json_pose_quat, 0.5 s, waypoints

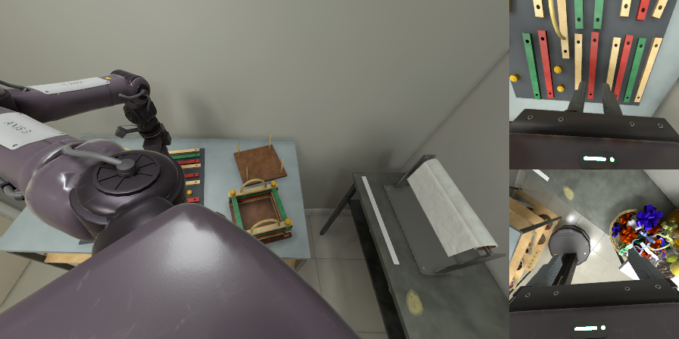R 380 -341 414, 0 0 -100, 0 -100 0, 110. L 165 649 129, 0 0 -100, 53 85 0, 26. Base. Head 50 52. Camera 102 61 693, 39 47 -79, 77 -64 0
{"right": {"position": [0.380, -0.341, 0.414], "rotation": [0.000, 1.000, 0.000, -0.002], "gripper": 0.110}, "left": {"position": [0.165, 0.649, 0.129], "rotation": [0.001, 0.278, 0.961, 0.001], "gripper": 0.026}, "base": [0.000, 0.000, 0.000], "head": [0.874, 0.906]}

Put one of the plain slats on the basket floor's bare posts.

{"right": {"position": [0.381, -0.342, 0.415], "rotation": [-0.001, 1.000, 0.000, -0.001]}, "left": {"position": [0.146, 0.612, 0.063], "rotation": [0.001, 0.273, 0.962, 0.001]}, "head": [0.872, 0.906]}
